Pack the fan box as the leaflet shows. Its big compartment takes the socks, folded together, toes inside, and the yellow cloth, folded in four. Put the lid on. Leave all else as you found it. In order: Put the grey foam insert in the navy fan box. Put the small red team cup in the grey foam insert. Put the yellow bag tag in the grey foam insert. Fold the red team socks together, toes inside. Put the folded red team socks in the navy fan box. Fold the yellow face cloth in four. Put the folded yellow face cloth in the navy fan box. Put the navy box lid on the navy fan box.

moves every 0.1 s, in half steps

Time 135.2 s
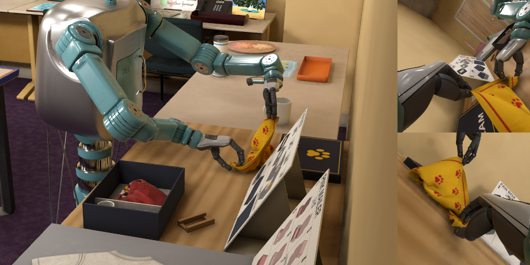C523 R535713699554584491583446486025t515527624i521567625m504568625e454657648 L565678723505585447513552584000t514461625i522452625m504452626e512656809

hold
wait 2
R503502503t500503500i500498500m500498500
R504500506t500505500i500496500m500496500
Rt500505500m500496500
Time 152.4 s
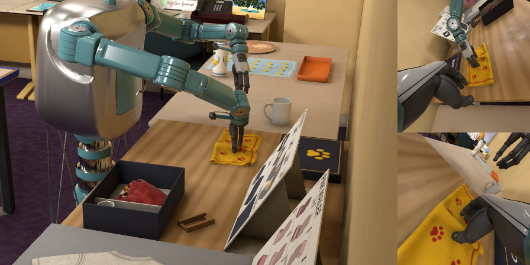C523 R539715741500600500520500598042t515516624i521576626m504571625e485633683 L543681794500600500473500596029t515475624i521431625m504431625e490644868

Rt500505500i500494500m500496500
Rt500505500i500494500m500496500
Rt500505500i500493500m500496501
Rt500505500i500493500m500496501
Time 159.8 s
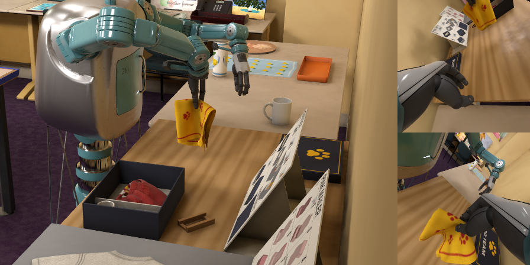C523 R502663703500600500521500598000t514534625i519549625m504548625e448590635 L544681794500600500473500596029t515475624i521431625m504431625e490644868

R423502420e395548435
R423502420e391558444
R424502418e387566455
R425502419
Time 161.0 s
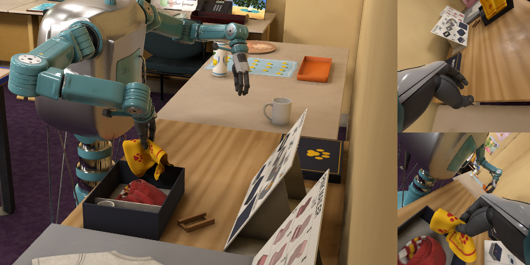C523 R468678653503599516521483596000t514534625i519549625m504548625e396618623 L544681794500600500473500596029t515475624i521431625m504431625e490644868

R485560422519500495500
R485560427520500493500
R485558427522500494500e547510496
R484558428521500496500e558520496
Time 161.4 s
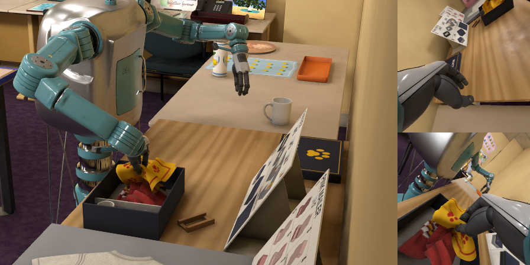C523 R464690638507595532521467592000t514534625i519549625m504548625e403619621 L544681794500600500473500596029t515475624i521431625m504431625e490644868

R488554436517500496500
R490544446512500496500
R492532462505500498500
R496518479
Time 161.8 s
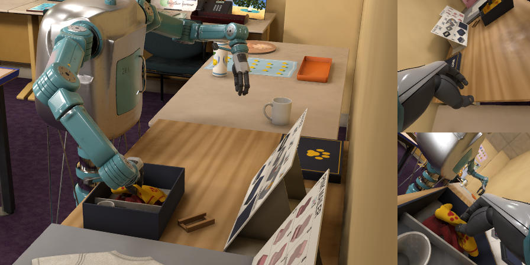C523 R462699627509590542520457588000t514534625i519549625m504548625e415625621 L544681794500600500473500596029t515475624i521431625m504431625e490644868

R498508490
hold
hold
hold
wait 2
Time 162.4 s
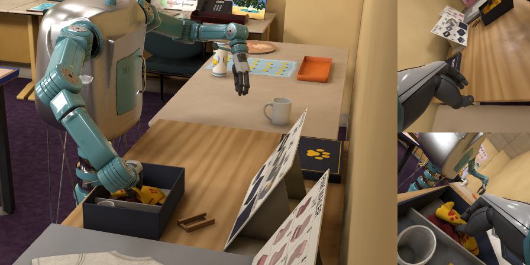C523 R462701626509591541520458589000t514534625i519549625m504548625e416625621 L544681794500600500473500596029t515475624i521431625m504431625e490644868

Rt502513495i501496498m500500498
Rt501500499i502510501m500512501
Rt501489499i501519501m500517500
Rt500486501i501521500m500521501
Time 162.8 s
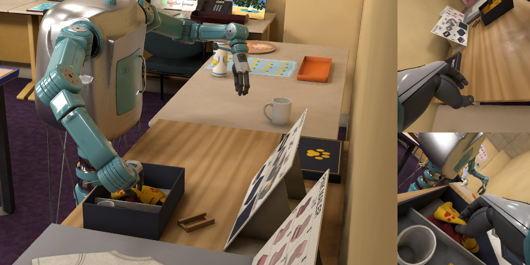C523 R462701626509591541520458589016t515530624i521562626m504561625e416625621 L544681794500600500473500596029t515475624i521431625m504431625e490644868

Rt500489501m500513500
Rt500495500i500506499
Ri500501500
hold
hold
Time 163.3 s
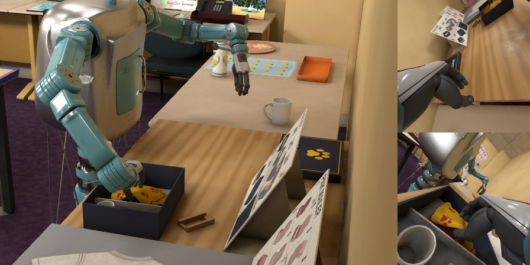C523 R462700626509591541520458589034t515522624i521571626m504571626e416625621 L544681794500600500473500596029t515475624i521431625m504431625e490644868

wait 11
R498494495
R498484488
R495472481
R495462476496500500500
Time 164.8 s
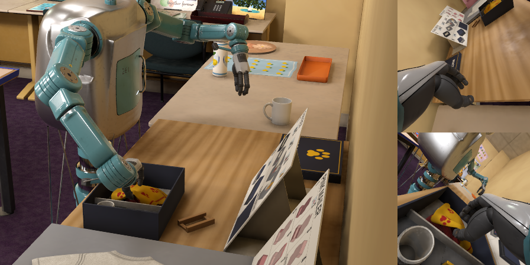C523 R461697624509591541520458589034t515522624i521571626m504571626e415624621 L544681794500600500473500596029t515475624i521431625m504431625e490644868

R493446475483500504500
R494430478469500507500
R495420481457500510500
R498420484452500512500
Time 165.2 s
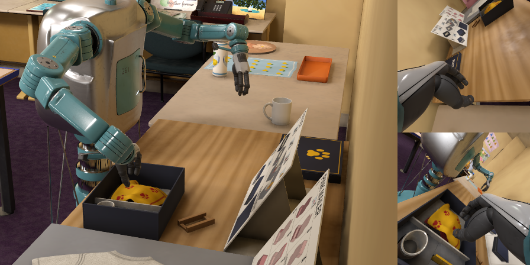C523 R460684618505597522521478595034t515522624i521571626m504571626e403618621 L544681794500600500473500596029t515475624i521431625m504431625e490644868

R499436487459500509500
R498458490472500506500
R498480495486500503500
hold
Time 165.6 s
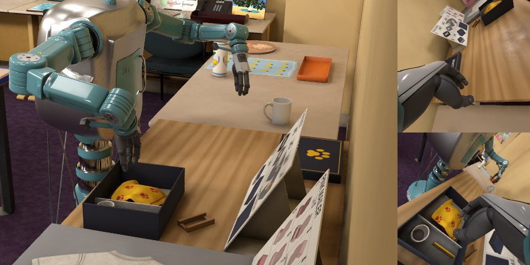C523 R459674616500600500522500598034t515522624i521571626m504571626e396617623 L544681794500600500473500596029t515475624i521431625m504431625e490644868

hold
R500500500
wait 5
Lt500501501i500498501
Lt500508502i499490502m500507496
Lt500520502i497479502m501519480
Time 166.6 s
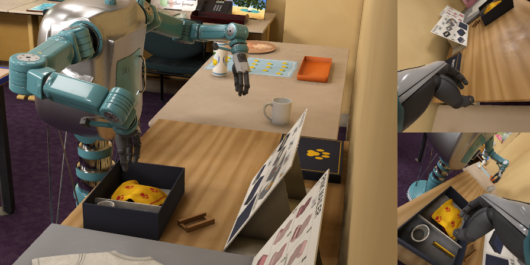C523 R459674615500600500522500598034t515522624i521571626m504571626e396617623 L544681794500600500473500596032t515478625i521428626m504433624e490644868

Lt500529499i495473499m502525462
Lt501528497i496476497m502516459
Li497484496m501506475
Lt500509498m500500487
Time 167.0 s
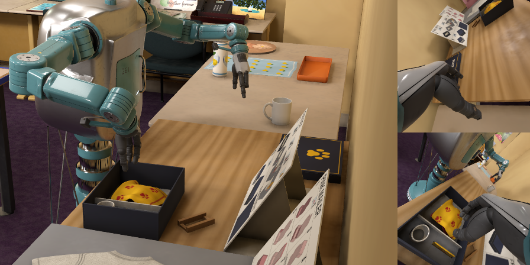C523 R459674615500600500522500598034t515522624i521571626m504571626e396617623 L544681794500600500473500596067t515509624i516396624m506457580e490644868

Lm500500495
Lm500500497
Li500497499
Rt500498501i500503501m500498499
Rt500490502i499512502m500487491
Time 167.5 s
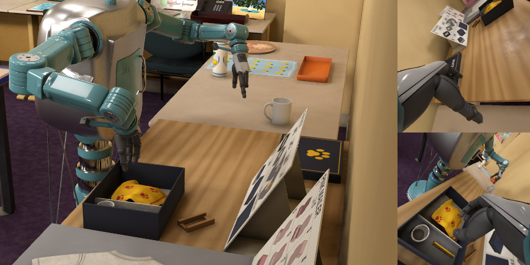C523 R459674615500600500522500598035t515522624i521572626m504571625e396617623 L544681794500600500473500596071t515512623i515396624m506457575e490644868

Rt500478501i496522501m501478475
Rt501474499i495525498m502476460
Rt500476497i495522496m501487462
Ri498513497m501495480
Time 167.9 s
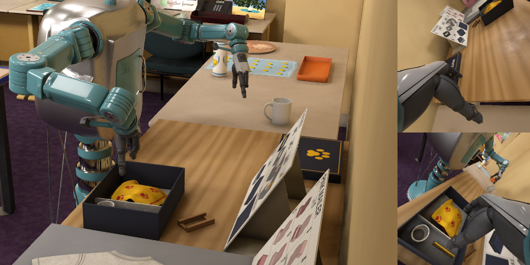C523 R459674615500600500522500598062t515495625i516600625m505544585e396617623 L544681794500600500473500596071t515512623i515396624m506457575e490644868

Ri499505498m501499492
Rm500500495
hold
Ri500501500
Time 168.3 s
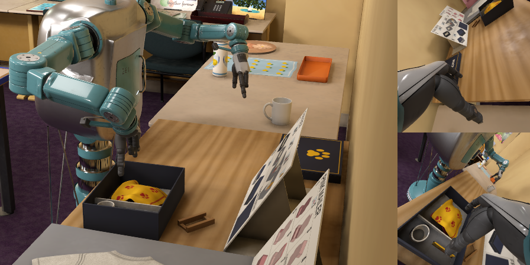C523 R459674615500600500522500598071t515488623i515605624m506543575e396617623 L544681794500600500473500596071t515512623i515396624m506457575e490644868

hold
R504500502
R515498506500500496500
R530496510500498489500
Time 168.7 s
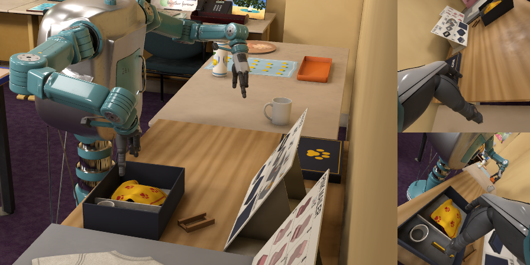C523 R461674616502600500522500598072t515488623i515606624m506543574e396617622 L544681794500600500473500596071t515512623i515396624m506457575e490644868

R544494518501496483500
R561492525501494477500
R575488533502494470500
R589484546502494464500
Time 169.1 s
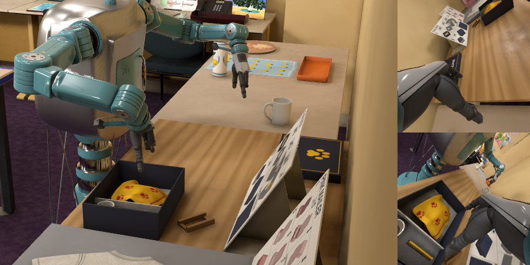C523 R473672621517599501518496598072t515488623i515606624m506543574e400616622 L544681794500600500473500596071t515512623i515396624m506457575e490644868

R600478557504496460500
R607472566508496456500
R614468576509498452500
R618462586512500451500e539510499
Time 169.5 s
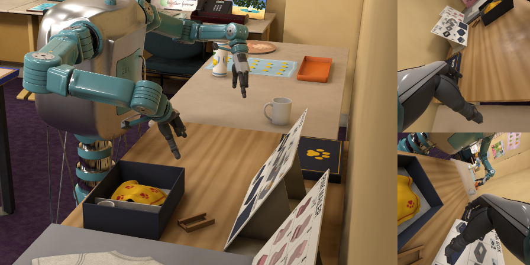C523 R497667634546589505512488598072t515488623i516606624m506543574e407615621 L544681794500600500473500596071t515512623i515396624m506457575e490644868

R617454594514502450500e544516499
R611450598518506451500e543522501
R604444600522512453500
R596444596527518457500
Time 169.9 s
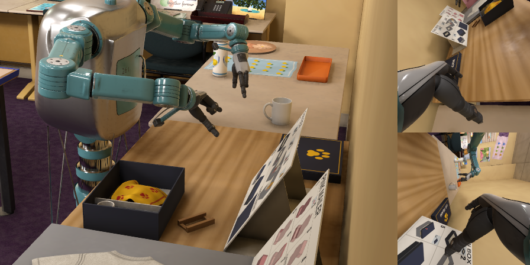C523 R521656655573567512510472596072t515488623i516606624m506543574e416619621 L544681794500600500473500596071t515512623i515396624m506457575e490643868

R589444589530524460500
R577448575531530467500
R565452557532536476500
R556458538532542485500
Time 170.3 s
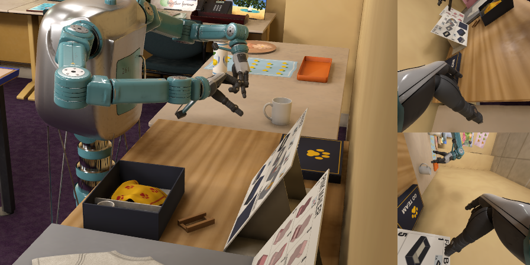C523 R538644670588547507520450584072t515488623i516606624m506543574e425627623 L544681794500600500473500596071t515512623i515396624m506457575e490644868

R545468517533546494500
R536482498534548506500e525554517
R523496481535550515500e520554519
R512512470533548525500e518550520
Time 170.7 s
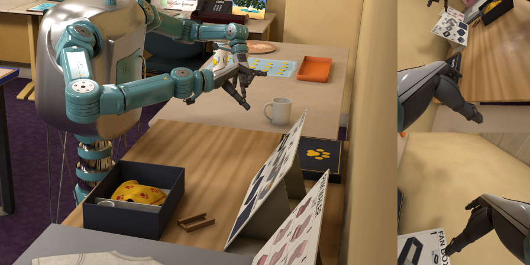C523 R546640670586550488547433558072t515488623i516606624m506543574e431637626 L544681794500600500473500596071t515512623i515396624m506457575e490644868

R500522463531544530500e514546519
R487534464530540536500e509544519
R474544468528536542500e508540518
R462548476525530543500e505536519
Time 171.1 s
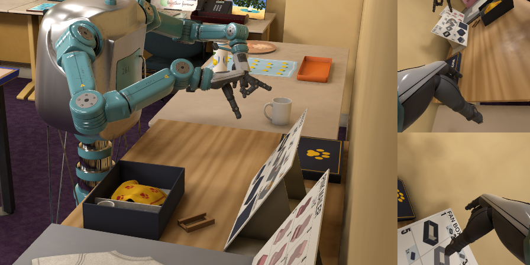C523 R543647663565573479576440526072t515488623i516606624m506543574e433646630 L544681794500600500473500596071t515512623i515396624m506457575e490644868

R452552484525524545500e503536519
R445550492522518546500e501532518
R442548500518510544500e502530516
R440542503517506542500e500528515
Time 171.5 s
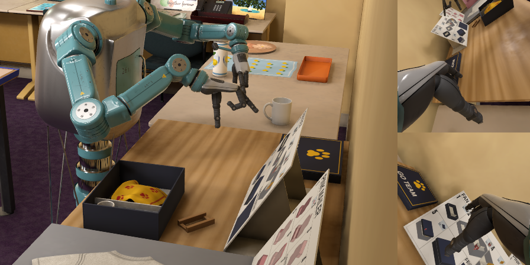C523 R531659661536592486593465507072t515488623i516606624m506543574e433653634 L544681794500600500473500596071t515512623i515396624m506457575e490644868

R441538506516504539500e498524514
R443532507513500536500e499520513
R447526508509498530500e499518513
R456520508507498525500e498516510
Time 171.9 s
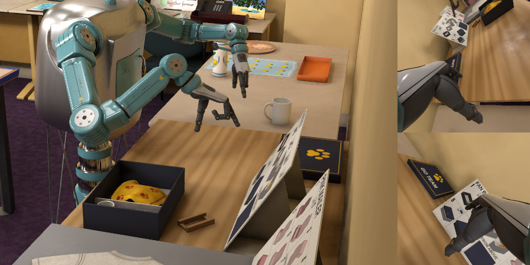C523 R518666663512599496599489504072t515488623i516606624m506543574e432657636 L544681794500600500473500596071t515512623i515396624m506457575e490644868

R465514507507498520500e499512508
R472508504505498515500e500508506
R481506503502498510500e500506504
hold
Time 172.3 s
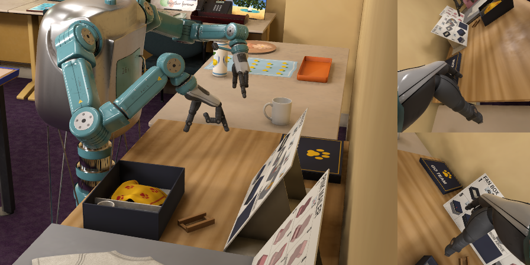C523 R511668664501600499600499505072t515488623i516606624m506543574e432659638 L544681794500600500473500596071t515512623i515396624m506457575e490643868

hold
hold
hold
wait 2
R510506506502504501500 L511506494500492500500
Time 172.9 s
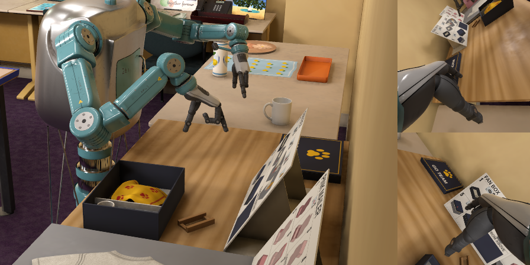C523 R511668664500600500600500506072t515488623i516606624m506543574e432659638 L544681794500600500473500596071t515512623i515396624m506457575e490644868

R526512515502508501500 L524514484500482500500
R549524527500514500500 L545526469500466500500
R567534537500522500500 L563534457500454500500
R578538546500526500500 L574538448501446498500
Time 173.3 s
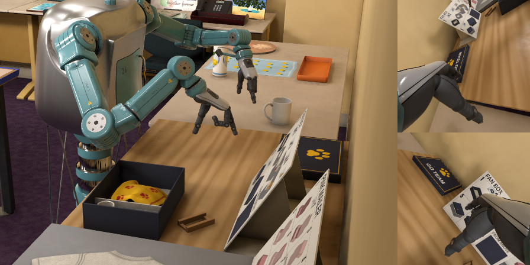C523 R520673669499600500600501496072t515488623i516606624m506543574e440662644 L552686789499600500452500588071t515512623i515396624m506457575e494649862

R582540547501526498500 L578542448501442498500
R584540548499526497500 L579544446501440498500
R584542548498526499500 L579542446499440497500
R584542548500526500500 L576540447499442497500
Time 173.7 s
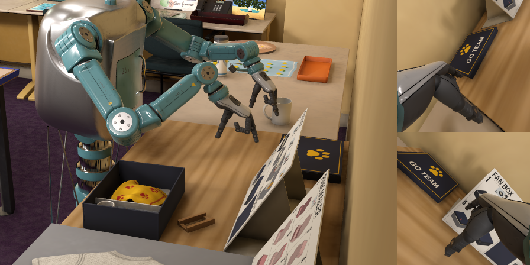C523 R537681679499600500597501477072t515488623i516606624m506543574e455665657 L568694778499600500421500561071t515512623i515396624m506457575e501658845

R584542548501526498500 L570540451501446498500
R584542548501528498500 L555530462501458498500
R582544547501526498500 L536520476501472498500
R568550539499522497500 L517510490501486498500
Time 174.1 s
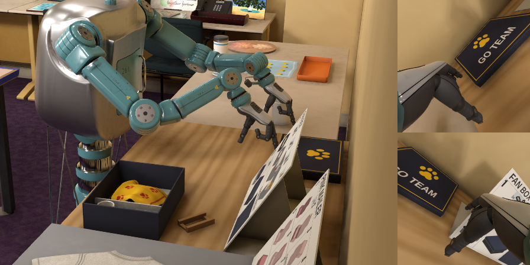C523 R555690689499600501591501459072t515488623i516606624m506543574e467662673 L580701770499600500406499534071t515512623i515396624m506457575e506661829

R550554530499516497500
R530550517501510498500
R512538507
R503522499
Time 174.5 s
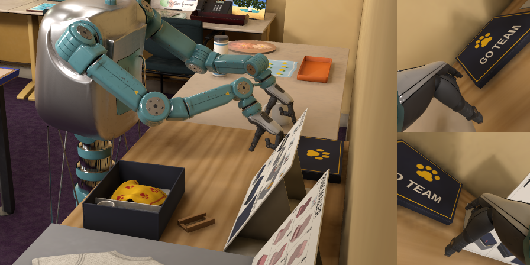C523 R562700693499600501588501452072t515488623i516606624m506543574e471661681 L580701769500600500405500533071t515512623i515396624m506457575e506661828

hold
hold
hold
hold
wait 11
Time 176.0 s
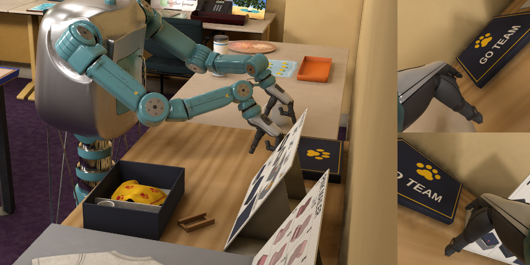C523 R562701693500600501588501452072t515488623i516606624m506543574e471661681 L580701769500600500405500533071t515512623i515396624m506457575e506661828

R499512502 L500512500
R499528502 L500526500
R499546502 L500544500
R501552503 L498554499
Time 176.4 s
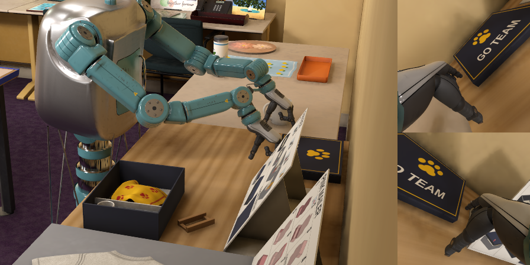C523 R562708694500600501588501452072t515488623i516606624m506543574e470662682 L580708769500600500405500533071t515512623i515396624m506457575e505663828

R500546504 L497548497
R501532509 L497532492
R502518512 L498516490
R502506512 L496506490
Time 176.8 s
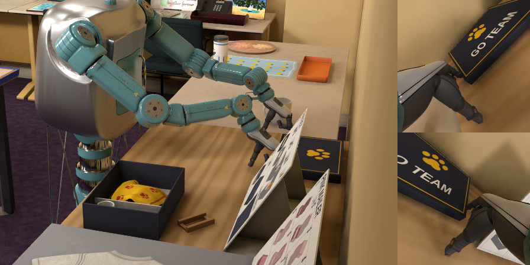C523 R562713695500600501588501452072t515488623i515606624m506543574e470663685 L580714768500600500405500533071t515512623i515396624m506457575e503665826

R497500507 L494502493
R489500506 L486500496
R468500508 L466500503i502498499
R446500514e461536473 L444500509
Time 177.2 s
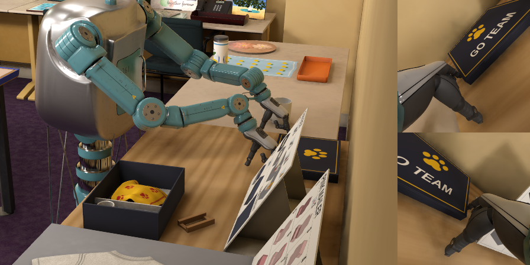C523 R558713697500600501587500451073t515488623i514608623m506543574e468666684 L575714768500600500405500532071t515512623i514396624m506457575e502666827

R425502519i502498501e448544468 L426500512
R414502518i502497501e441546469 L414500514499500502500i502497499
R407502520e437544474 L409500516i502496499
R407502520i502496502e438538476 L407500515i503495499
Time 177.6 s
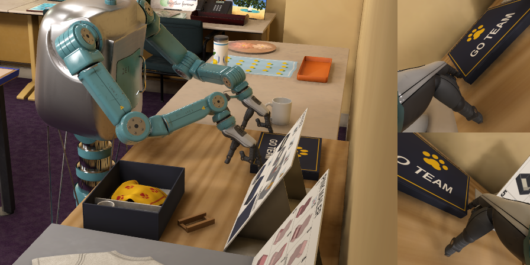C523 R541713700501600501587500451072t515488623i515607623m506543574e456675678 L558714772500600500405500532071t515512623i515395624m506457575e494670838

R409502521 L407500515
R409502521 L407500515e460502548
R406502522i502496502 L409500516
R410502519i502495502 L411500515
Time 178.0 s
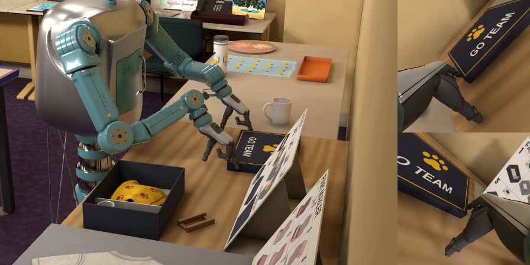C523 R522713704501600501587500451072t515488623i515606623m506543574e443681674 L540714775500600500405500531072t515512623i515394624m506457575e485671848

R423502518 L424500512
R442502515 L442500508
R466502508i503497501 L466500503
R484502502i503498501 L486498503
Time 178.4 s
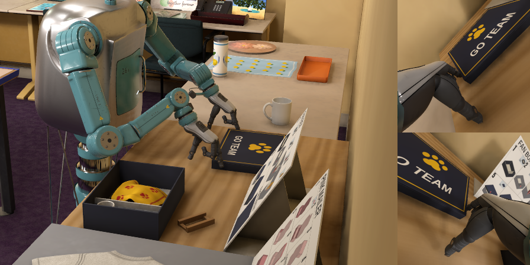C523 R512713705501600501587500451070t515488623i515603625m506543574e435684673 L530714777500600500405500531072t515512623i515394624m506457575e479671853

R492496494 L497492507
R494486489i502501500 L501482513
R496460488e512488486 L501458513
R498438490i499503499e524486488 L502438510i499500500
